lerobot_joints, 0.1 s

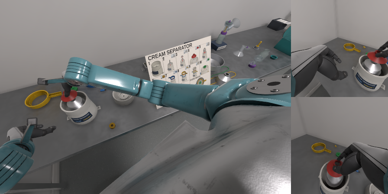R joints 52 8 -48 93 15 -77 78, 580 23 192, 14 49 -86, 96 -27 1, 10, tips 16 30 124, 16 65 125, 6 45 63. L joints 53 44 -72 131 8 -92 132, 476 141 173, 43 -44 -79, -71 -70 0, 22, tips 15 -21 124, 15 -73 126, 6 -43 74. Torso joints 342. Base. Head -39 54. Camera 114 -46 589, 46 -37 -80, -62 -78 0
{"right_j1.pos": 51.8, "right_j2.pos": 7.9, "right_j3.pos": -47.8, "right_j4.pos": 92.7, "right_j5.pos": 15.0, "right_j6.pos": -77.1, "right_j7.pos": 78.1, "right_grip.pos": 10, "right_thumb_x.pos": 15.7, "right_thumb_y.pos": 30.3, "right_thumb_z.pos": 123.9, "right_index_x.pos": 16.1, "right_index_y.pos": 65.5, "right_index_z.pos": 125.1, "right_middle_x.pos": 6.3, "right_middle_y.pos": 44.8, "right_middle_z.pos": 62.5, "left_j1.pos": 53.1, "left_j2.pos": 44.0, "left_j3.pos": -71.9, "left_j4.pos": 131.1, "left_j5.pos": 8.0, "left_j6.pos": -91.7, "left_j7.pos": 132.4, "left_grip.pos": 23, "left_thumb_x.pos": 15.0, "left_thumb_y.pos": -21.3, "left_thumb_z.pos": 124.5, "left_index_x.pos": 15.2, "left_index_y.pos": -72.7, "left_index_z.pos": 125.5, "left_middle_x.pos": 6.5, "left_middle_y.pos": -43.2, "left_middle_z.pos": 74.3, "t1.pos": 342.4, "forward.pos": 0.0, "left.pos": 0.0, "turn_left.pos": 0.0, "pan.pos": -38.6, "tilt.pos": 53.6}

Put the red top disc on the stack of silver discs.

{"right_j1.pos": 49.3, "right_j2.pos": 8.2, "right_j3.pos": -48.6, "right_j4.pos": 91.1, "right_j5.pos": 13.0, "right_j6.pos": -73.5, "right_j7.pos": 78.3, "right_grip.pos": 0, "right_thumb_x.pos": 17.3, "right_thumb_y.pos": 41.3, "right_thumb_z.pos": 120.9, "right_index_x.pos": 16.9, "right_index_y.pos": 55.6, "right_index_z.pos": 122.4, "right_middle_x.pos": 6.3, "right_middle_y.pos": 44.8, "right_middle_z.pos": 62.4, "left_j1.pos": 53.1, "left_j2.pos": 44.0, "left_j3.pos": -71.9, "left_j4.pos": 131.1, "left_j5.pos": 8.0, "left_j6.pos": -91.8, "left_j7.pos": 132.4, "left_grip.pos": 23, "left_thumb_x.pos": 14.4, "left_thumb_y.pos": -20.8, "left_thumb_z.pos": 124.5, "left_index_x.pos": 15.2, "left_index_y.pos": -72.4, "left_index_z.pos": 125.5, "left_middle_x.pos": 6.4, "left_middle_y.pos": -43.3, "left_middle_z.pos": 74.5, "t1.pos": 342.4, "forward.pos": 0.0, "left.pos": -0.1, "turn_left.pos": 0.0, "pan.pos": -38.6, "tilt.pos": 53.6}
